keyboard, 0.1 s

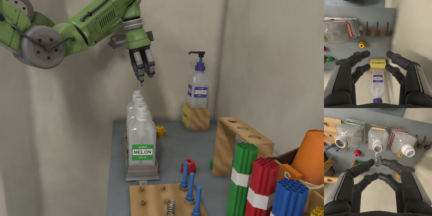R -49 120 819, 26 96 9, -33 0 94, 13, tips 18 -14 146, 18 15 145, -18 6 142, -18 -6 143. L -89 131 1109, 21 98 3, -16 0 99, 36, tips 18 26 147, 18 -26 146, -18 -26 146, -18 26 146. Base. Camera 1156, 1 27 96, 100 -5 0

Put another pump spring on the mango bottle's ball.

R> d1 f10 x13
